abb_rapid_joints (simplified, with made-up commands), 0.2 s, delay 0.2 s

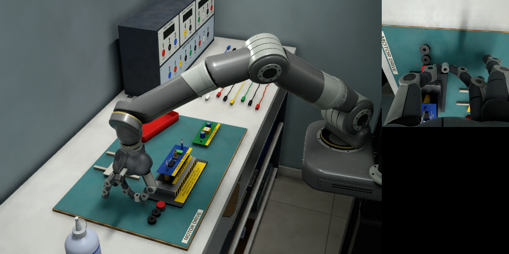R joints -42 48 -25 77 2 70 0, 643 293 82, -1 -1 -100, 100 -10 -1, 13, tips 0 -20 176, 30 94 176, 0 17 178, -30 94 176. Torso joints 860. Base. Camera 207 1214 992, 23 -80 -55, -96 -27 -1
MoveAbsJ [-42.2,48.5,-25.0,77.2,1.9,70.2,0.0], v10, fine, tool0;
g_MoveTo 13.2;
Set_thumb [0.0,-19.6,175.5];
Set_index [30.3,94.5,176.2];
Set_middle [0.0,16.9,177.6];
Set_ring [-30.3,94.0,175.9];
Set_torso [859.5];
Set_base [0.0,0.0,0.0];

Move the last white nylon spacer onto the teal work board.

MoveAbsJ [-41.4,51.5,-23.5,78.7,5.0,64.0,1.0], v80, fine, tool0;
g_MoveTo 0.5;
Set_thumb [0.0,-13.0,173.4];
Set_index [30.3,94.5,176.1];
Set_middle [0.0,6.1,173.7];
Set_ring [-30.3,94.1,175.9];
